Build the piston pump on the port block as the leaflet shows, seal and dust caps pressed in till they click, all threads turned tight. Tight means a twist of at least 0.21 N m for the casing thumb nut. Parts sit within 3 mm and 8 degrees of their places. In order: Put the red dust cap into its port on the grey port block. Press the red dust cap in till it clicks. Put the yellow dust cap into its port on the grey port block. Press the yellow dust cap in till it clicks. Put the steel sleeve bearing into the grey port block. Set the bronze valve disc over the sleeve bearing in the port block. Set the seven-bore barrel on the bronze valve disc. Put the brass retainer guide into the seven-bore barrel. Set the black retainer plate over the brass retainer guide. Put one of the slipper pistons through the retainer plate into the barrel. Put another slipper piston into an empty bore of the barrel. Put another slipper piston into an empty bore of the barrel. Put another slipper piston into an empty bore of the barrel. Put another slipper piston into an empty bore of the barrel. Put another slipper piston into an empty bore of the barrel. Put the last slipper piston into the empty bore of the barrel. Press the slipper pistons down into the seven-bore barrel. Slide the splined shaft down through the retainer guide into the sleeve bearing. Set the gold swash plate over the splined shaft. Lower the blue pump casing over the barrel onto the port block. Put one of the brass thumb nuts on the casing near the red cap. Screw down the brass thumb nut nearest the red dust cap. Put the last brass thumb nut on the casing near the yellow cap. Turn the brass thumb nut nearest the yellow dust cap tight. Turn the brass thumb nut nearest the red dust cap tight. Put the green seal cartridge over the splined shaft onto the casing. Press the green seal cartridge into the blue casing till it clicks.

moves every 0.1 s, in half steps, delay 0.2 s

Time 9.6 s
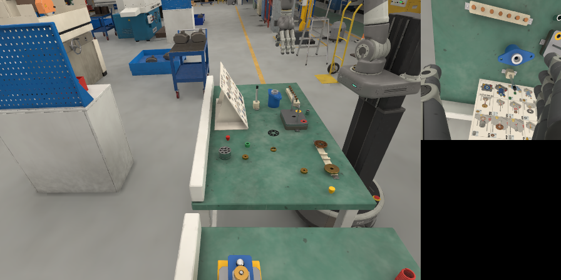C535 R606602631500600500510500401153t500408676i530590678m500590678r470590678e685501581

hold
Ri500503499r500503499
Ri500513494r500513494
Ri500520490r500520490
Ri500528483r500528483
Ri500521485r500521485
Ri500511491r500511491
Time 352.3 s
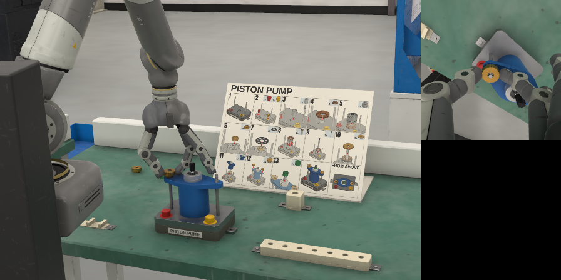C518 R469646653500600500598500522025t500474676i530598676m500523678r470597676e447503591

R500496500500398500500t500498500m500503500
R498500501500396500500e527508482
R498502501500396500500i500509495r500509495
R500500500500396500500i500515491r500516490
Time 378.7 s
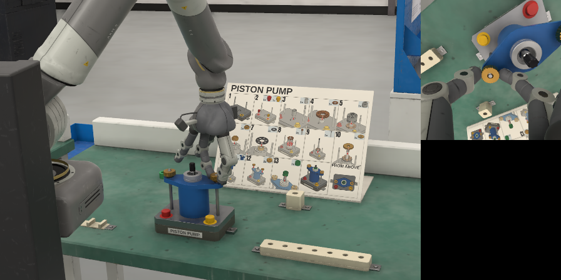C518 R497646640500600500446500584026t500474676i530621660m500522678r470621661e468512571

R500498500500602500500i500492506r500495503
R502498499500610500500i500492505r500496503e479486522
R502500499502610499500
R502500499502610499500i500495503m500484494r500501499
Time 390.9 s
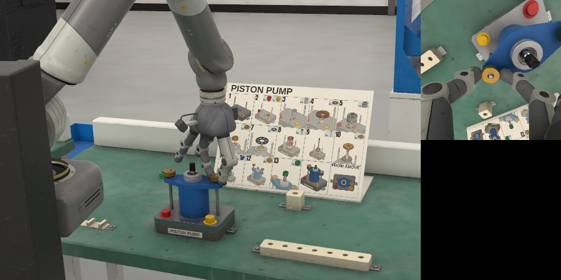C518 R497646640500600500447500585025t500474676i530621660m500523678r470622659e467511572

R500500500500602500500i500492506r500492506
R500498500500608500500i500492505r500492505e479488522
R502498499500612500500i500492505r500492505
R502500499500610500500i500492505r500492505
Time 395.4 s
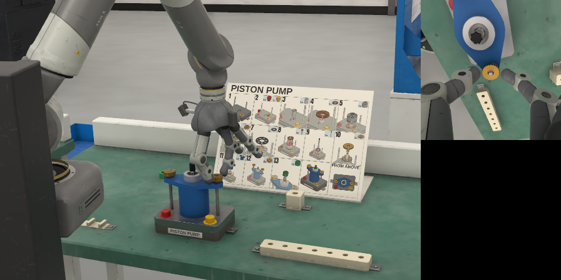C518 R497645640500600500558500581033t500471676i530624657m500527678r470624657e459507580

R500506500500390500500
R499510498498392501500
R500508500498424501500
R498504501500468500500
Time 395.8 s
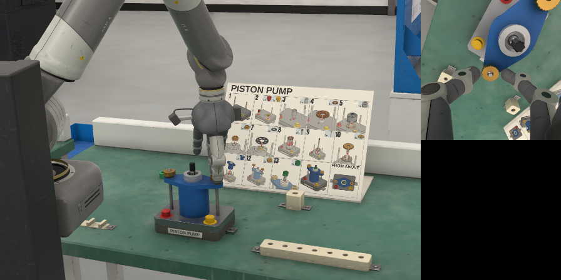C518 R497645640500600500479500598033t500471676i530624657m500527678r470625656e464509575

R498500501
hold
Rt500502500m500498500
Rt500505500m500495500
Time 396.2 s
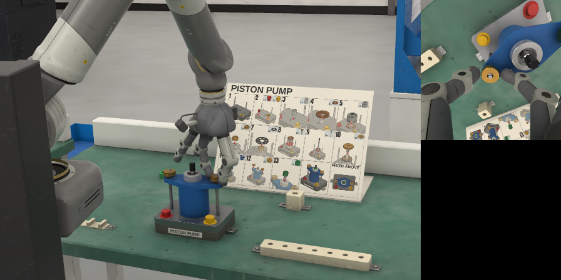C518 R497646640500600500446500584033t500471676i530624657m500526678r470625657e466511573

R500500500
Rt500502500m500495500
Rt500502499m500496499r500499501
Rt500506498i500495504m500491497r500495505
R500500500500502500500t500510497i500493506m500486495r500493506
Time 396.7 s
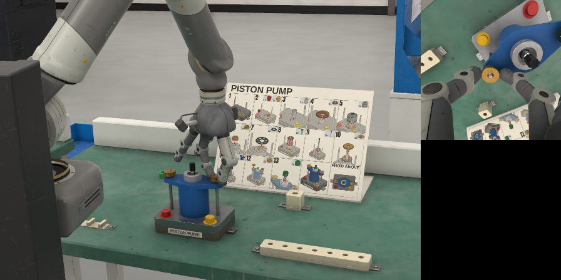C518 R497646640500600500447500585027t500473676i530624657m500523679r470625657e466511573

R500500500500532500500t500510497i500492506m500486495r500493506
R500500500500574500500t500510497i500492506m500485495r500492506
R500500500500600500500t500510497i500492506r500492506e480490521
R500500500500608500500i500492505r500492506
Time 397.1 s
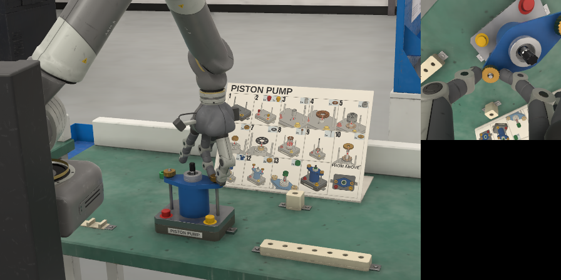C518 R497646640500600500462500593025t500475676i530617663m500522678r470618663e466510574

R502500499500610500500i500492505r500492505
R502500499500610500500i500492505r500492505
R502500499500610500500i500492505e480490521
R501498497500612500500i500492505r500494503
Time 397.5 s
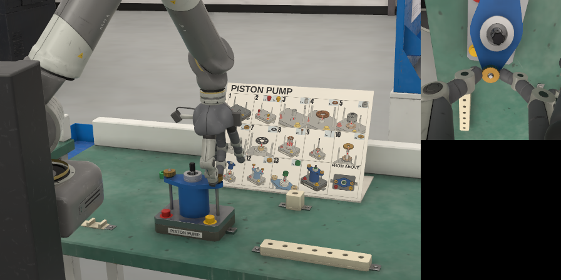C518 R497646640500600500543500591024t500475676i530607670m500522678r470608670e461508580

R501500497500612500500i500493504
R499500498499610498500r500495502
R499500498499610498500r500495502e482494518
R499500498502610499500
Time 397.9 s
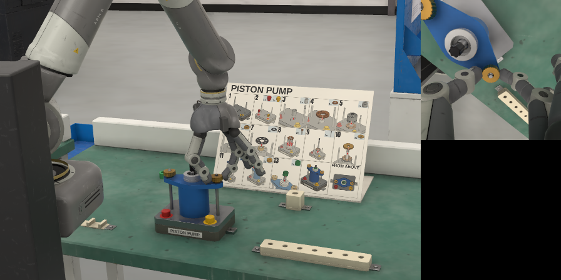C518 R497646640500600500596500528025t500475676i530598675m500522678r470601674e456506585

R501500497502610499500i500499500r500496502
R499500498500610500500
R499500498500610500500
R499500498500610500500i500498500
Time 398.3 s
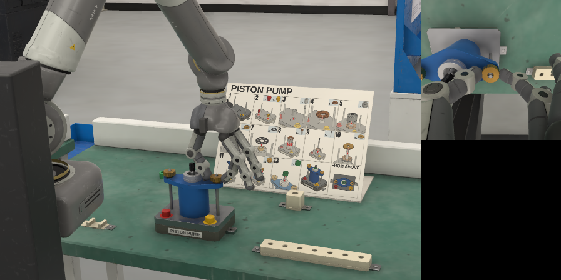C518 R497646640500600500585500447025t500475676i530596676m500522678r470596676e452505589

R498500496499610498500e485496517
R497500499499610498500
R499500498500610500500
R499500498500610500500
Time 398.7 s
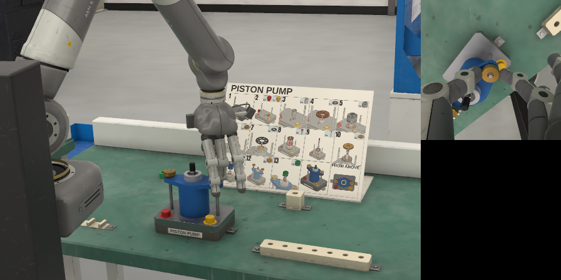C518 R497646640500600500516500401024t500475676i530594676m500522678r470595676e448504594

R499500498500610500500
R499500498500582500500
R499500498500538500500
hold
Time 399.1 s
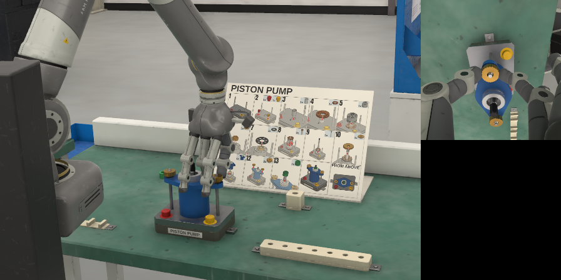C518 R497646640500600500440500420025t500474676i530594676m500522678r470595676e444504599

hold
R499496498t500507498m500490497
R499492498500492500500t500502499m500497499
R499492498500454500500t500499500m500501500e507498484
R499494498500414500500t500498500m500502500e514498477
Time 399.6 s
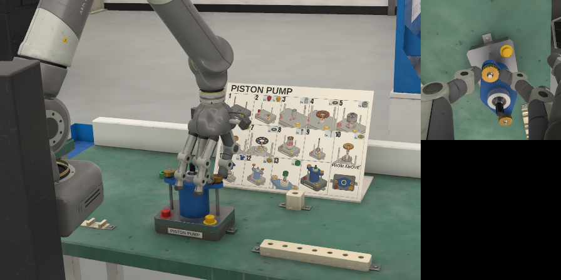C518 R497646640500600500433500426025t500474676i530594676m500522678r470595676e443504600

R502496499500396500500t500497500m500504500
R501500502500392500500
R501500502500392500500i500504498m500503500r500504498
R500500500500394500500t500500499i500514493r500516491e517502478
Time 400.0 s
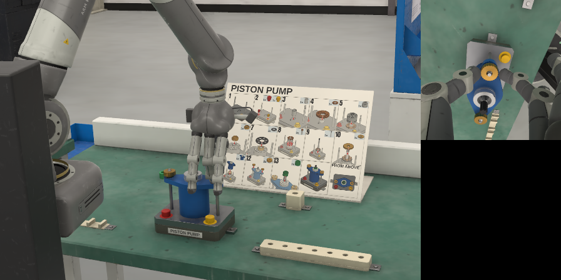C518 R497645640500600500481500402030t500471676i530594676m500524678r470595676e446504596

R500500500500394500500i500522488r500520488
R500500500500394500500i500520488r500516490
R500500500500392500500i500514490r500514490
R500500500500394500500i500510492r500510492e521504478
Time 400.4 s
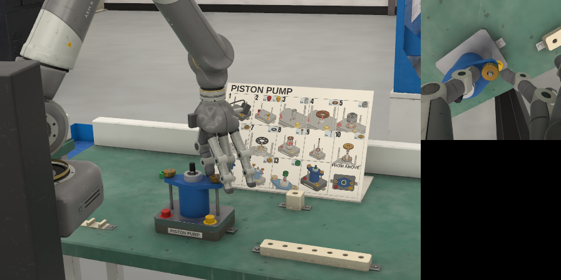C518 R497645640500600500558500419033t500470676i530607670m500527678r470607669e449504592

R500500500500394500500r500508494
R500500500500394500500
R499500503500394500500r500502498
R501500502500394500500e521508478
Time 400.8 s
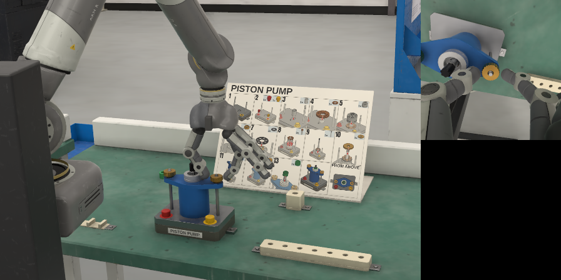C518 R497645640500600500599500487033t500471675i530623658m500527678r470622659e453505587

R500500500498394501500i500501499
R500500500498394501500r500501499
R500502500500394500500e523510476
R500508500500392500500
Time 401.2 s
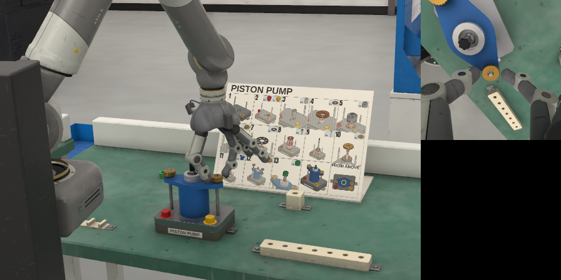C518 R497645640500600500577500564033t500471675i530624657m500527678r470624657e457506583

R499510498500404500500
R498506501500446500500
R498502501500484500500
hold
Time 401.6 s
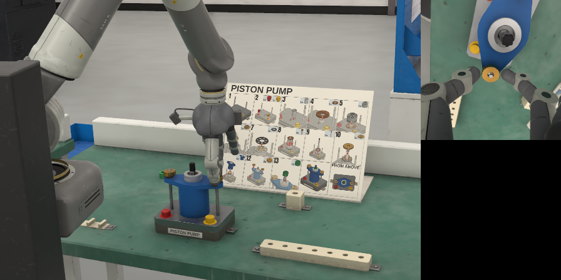C518 R497647640500600500509500600033t500471675i530625657m500527678r470625657e462508578

R500500500
Rt500504501
R500500500
hold
Rt500501499m500497499
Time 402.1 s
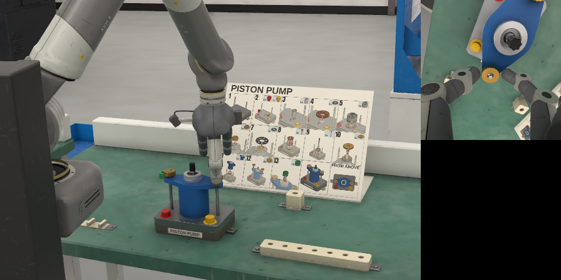C518 R497647640500600500502500600033t500471676i530625657m500528678r470625657e463509578

Rt500510496i500496503m500482494r500496503
Rt500521491i500493506m500466485r500494505
Rt500532485i500492506m500452474r500492506
Ri500492506m500457476r500492506
R498498501500506500500t500526489i500492506m500463483r500492506
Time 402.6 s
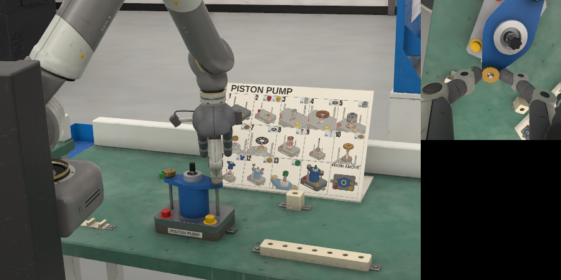C518 R497647640500600500502500600024t500475675i530620661m500522676r470620660e463509578

R500498500500526500500t500523491i500492505m500468486r500492505
R500498500500544500500t500525490i500492505m500466484r500492505
R498498501500552500500t500526489i500492505m500464482r500492505e493496509
R500500500500554500500i500492505m500463482r500493504
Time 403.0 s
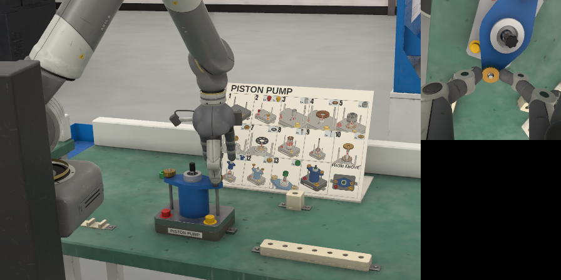C518 R497647640500600500515500599023t500475675i530610668m500522677r470610667e462508579

R500500500500554500500t500529487i500492504m500459479r500493504
R500498500500552500500t500530486i500491504m500458477r500494504
R498498501500552500500t500531485i500493504m500456475r500495503
R500498500500546500500r500494503
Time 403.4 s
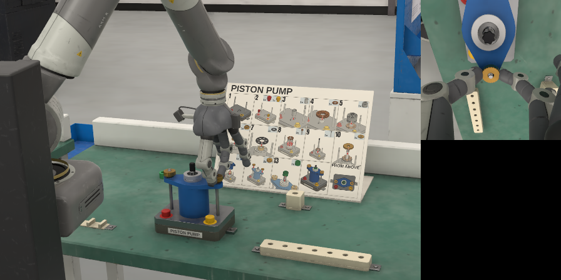C518 R497647640500600500553500585023t500476675i530600673m500522676r470602672e460507581

R500498500500526500500
Rr500496502
hold
hold
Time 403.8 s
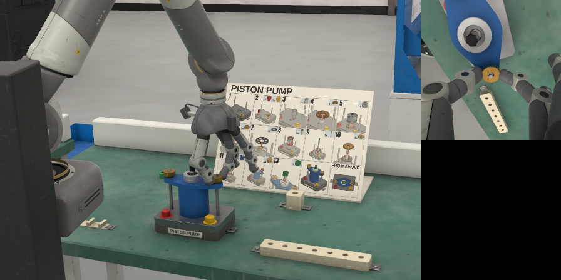C518 R497647640500600500572500569023t500476675i530595676m500522676r470596675e458507583

Rt500521491m500469486
Rt500505499m500492498r500501500
Rt500499500m500501500
Rt500498500m500502500
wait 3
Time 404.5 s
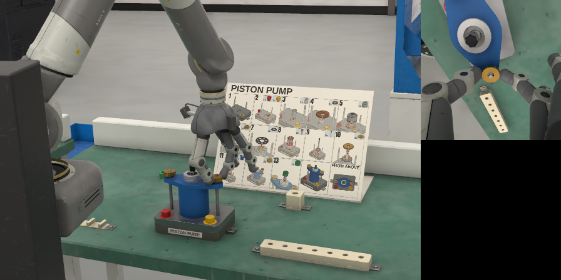C518 R497647640500600500572499569028t500473675i530595677m500524677r470595676e458506583

hold
R500498500
R500496500
R500494500500490500500t500501499m500499499
R500494500500458500500
R500496500500428500500e515506479
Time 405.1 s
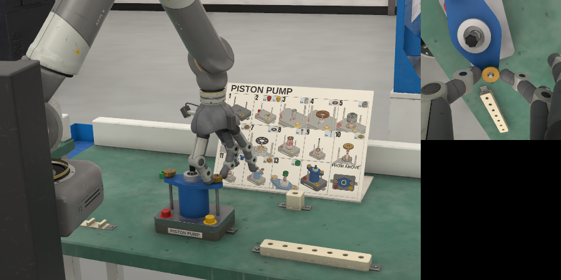C518 R497646640500600500572500569029t500473675i530595677m500524677r470595676e458506583

R500504500498418501500m500499500
R500508500498428501500
R500506500500458500500
hold
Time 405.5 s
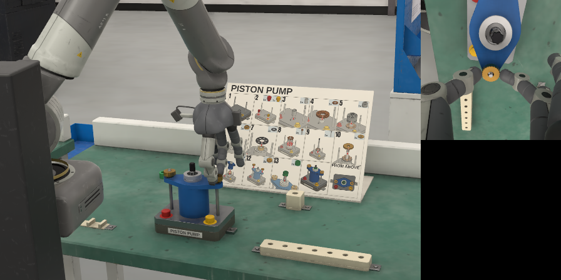C518 R497646640500600500528500596028t500474675i530595677m500524676r470595676e460507580

hold
R500502500t500499501i500514492m500501501r500516491
Rt500511497i500526484m500482494r500525484
Rt500523491i500517490m500464484r500516490
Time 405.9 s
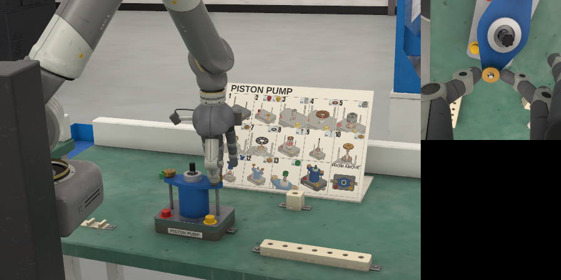C518 R497647640500600500517500599028t500473675i530595676m500524677r470596676e462508579

Rt500530486i500499500m500456475r500499501
Ri500494504m500457476r500492505
R500498500500512500500t500531486i500492505m500456475r500492505
R500498500500530500500i500492505m500456476r500492505
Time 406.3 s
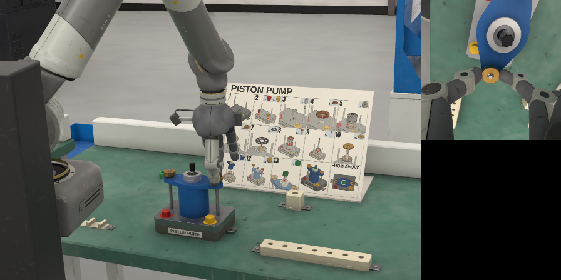C518 R497647640500600500517500599023t500475674i530610668m500522676r470612667e462508579

R500498500500540500500i500492505r500492505
R500498500500542500500i500493504r500492505
R500498500500544500500
R500498500500544500500
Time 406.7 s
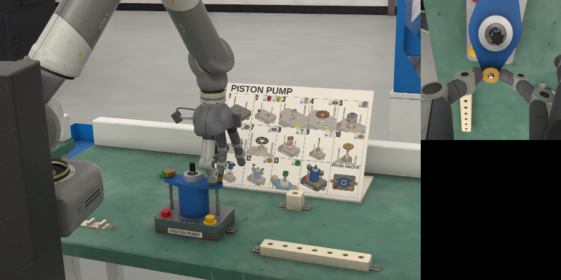C518 R497647640500600500539500592022t500476674i530602673m500522676r470602673e461508580

R500498500500530500500t500529487i500498501e497500503
R500498500500514500500
hold
hold
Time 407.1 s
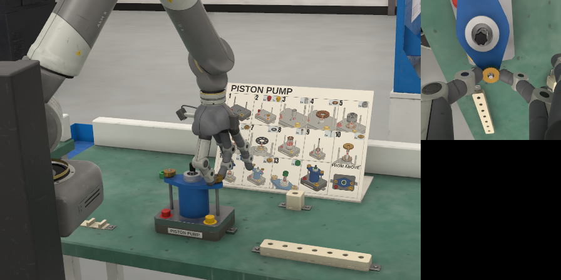C518 R497647640500600500560500580022t500476674i530599675m500522676r470598675e459507582

Rt500520492i500499500m500469486
Rt500505499i500499500m500492498
Rt500499500i500501500m500501500
Rt500498500m500502500
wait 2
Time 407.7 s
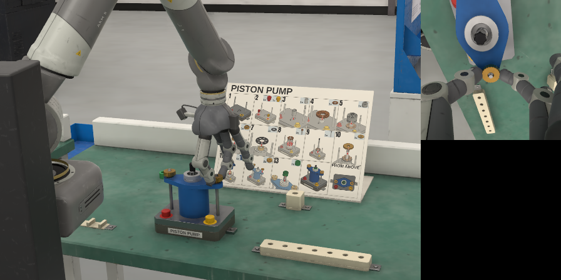C518 R497647640500600500561500579026t500475675i530598675m500523677r470598675e459507582

Rt500500499
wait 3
R498494501
R496480502
R491466504500494500500
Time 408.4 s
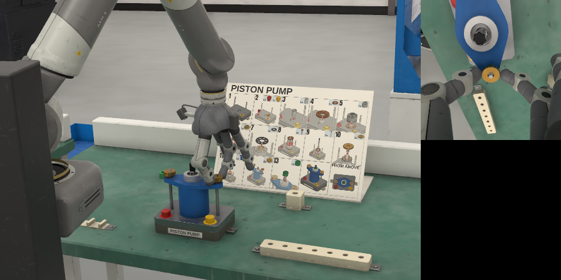C518 R497647640500600500561500579029t500473674i530599675m500525677r470598675e459507582

R472456511500482500500t500499501i500506496m500501500r500506497
R453450521500470500500t500498501i500513492m500502500r500515491
R434448529498452501500t500497502i500515491m500503501r500515490
R425450534498440501500i500515489m500503501r500514491
